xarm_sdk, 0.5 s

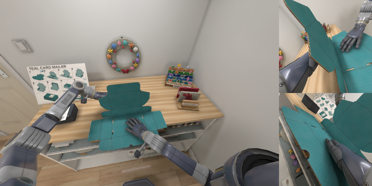R 425 -35 776, 29 12 -95, 81 51 31, 32, tips 55 104 74, 27 145 95, 5 156 99, -18 147 93, -40 123 85. L 593 126 893, -11 -19 -97, -22 96 -17, 29, tips 54 -104 75, 27 -144 97, 4 -153 102, -18 -145 97, -40 -123 85. Base. Camera 116 -13 1429, 73 -11 -67, -15 -99 0
right.set_servo_cartesian([424.6, -34.8, 775.5, 162.1, 2.8, 121.3])
right.set_gripper_position(279)
right.move_thumb(55.3, 104.0, 74.4)
right.move_index(27.2, 145.3, 94.5)
right.move_middle(4.9, 155.8, 99.2)
right.move_ring(-17.9, 146.7, 92.9)
right.move_little(-39.8, 123.2, 84.8)
left.set_servo_cartesian([592.6, 125.8, 893.0, -170.3, -8.4, -168.3])
left.set_gripper_position(258)
left.move_thumb(53.5, -104.2, 74.5)
left.move_index(26.9, -143.5, 96.7)
left.move_middle(4.1, -153.3, 101.9)
left.move_ring(-17.8, -145.2, 97.0)
left.move_little(-39.9, -122.8, 85.2)
base.move(0.0, 0.0, 0.0)

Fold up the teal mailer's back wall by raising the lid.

right.set_servo_cartesian([422.8, -36.7, 770.0, 164.0, 2.9, 121.4])
right.set_gripper_position(141)
right.move_thumb(55.5, 104.5, 74.6)
right.move_index(27.1, 139.7, 101.0)
right.move_middle(4.9, 148.8, 107.3)
right.move_ring(-17.8, 144.9, 97.6)
right.move_little(-39.9, 123.6, 83.9)
left.set_servo_cartesian([533.3, 121.1, 909.0, -178.6, -27.3, -163.5])
left.set_gripper_position(265)
left.move_thumb(57.5, -103.4, 74.7)
left.move_index(26.9, -142.7, 97.5)
left.move_middle(4.1, -153.3, 101.8)
left.move_ring(-17.7, -145.3, 97.1)
left.move_little(-39.9, -123.4, 85.1)
base.move(-0.1, 0.2, 0.0)
